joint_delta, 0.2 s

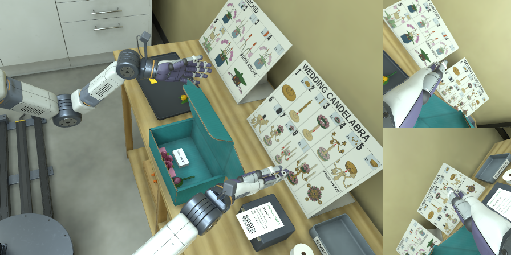R joints 75 25 -68 65 74 -16 99, 805 -29 1051, 30 95 1, 93 -29 -25, 30, tips 56 104 74, 27 143 97, 5 153 102, -18 145 98, -40 123 85. L joints 35 18 0 105 22 -58 100, 709 253 1051, 73 -68 -3, -66 -71 24, 30, tips 55 -104 74, 26 -143 97, 4 -154 102, -17 -145 97, -40 -121 88. Torso joints 594. Base. Camera 513 -462 1718, 17 61 -77, 98 -13 11

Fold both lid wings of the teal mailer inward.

R500500500501499500501501m500500500r500500500 L505476506475471537513500t501500500i500500500m500500500r500500500l499497497
